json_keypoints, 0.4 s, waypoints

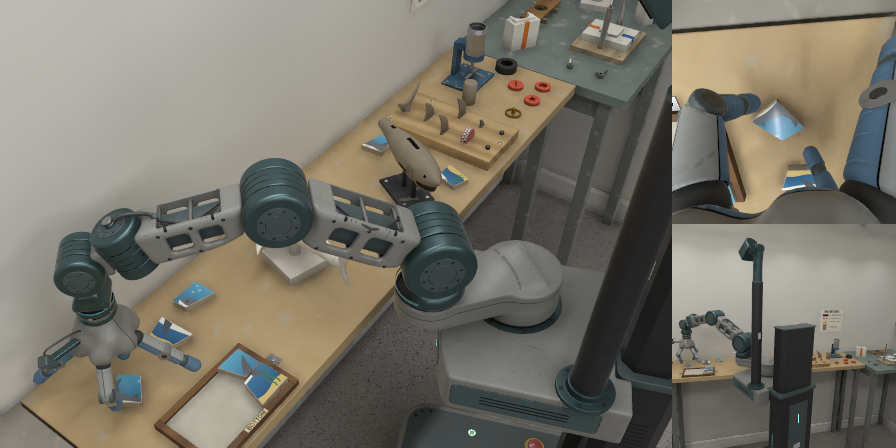R 668 294 45, -1 0 -100, 35 -94 0, 81, tips 0 -50 157, 124 0 138, 0 50 157, -124 0 138. Base. Camera 126 918 1058, 20 -71 -67, -97 -26 -1
{"arm": {"points": [668.5, 294.2, 164.8, 650.3, 341.5, 45.0, 685.2, 247.0, 44.7], "thumb": [0.0, -49.8, 157.2], "index": [123.8, 0.0, 138.3], "middle": [0.0, 50.0, 157.2], "ring": [-123.8, 0.0, 138.4]}, "base": [0.0, 0.0, 0.000]}

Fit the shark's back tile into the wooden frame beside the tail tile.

{"arm": {"points": [667.6, 294.9, 153.4, 651.6, 337.8, 33.5, 683.5, 252.1, 33.4], "thumb": [0.0, -44.8, 157.2], "index": [124.0, 0.0, 138.8], "middle": [0.0, 45.0, 157.2], "ring": [-124.0, 0.0, 138.1]}}
